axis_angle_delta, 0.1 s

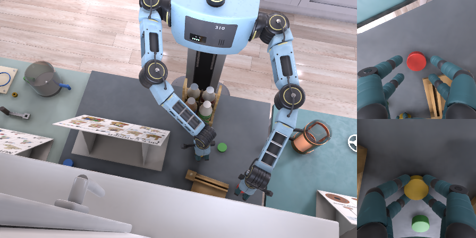R 494 63 16, 0 0 -100, -94 -33 0, 19, tips 20 -18 129, 19 18 130, -19 17 130, -19 -18 130. L 615 272 49, 0 0 -100, 94 -35 0, 46, tips 19 31 131, 19 -31 131, -19 -31 131, -19 31 131. Base. Camera 861 25 1286, -37 -7 -93, -21 98 1

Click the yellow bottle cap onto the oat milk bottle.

right position: 0.0 0.0 0.0; gripper: 0.4; thumb: -0.1 2.3 -1.2; index: 0.0 -3.7 -2.3; middle: 0.0 -3.6 -2.3; ring: 0.0 3.7 -2.3
left position: 0.0 0.0 0.0; gripper: 4.7; thumb: 0.0 0.0 0.0; index: 0.0 -0.1 0.0; middle: 0.0 0.0 0.0; ring: 0.0 0.0 0.0
base: 0.0 0.0 0.0
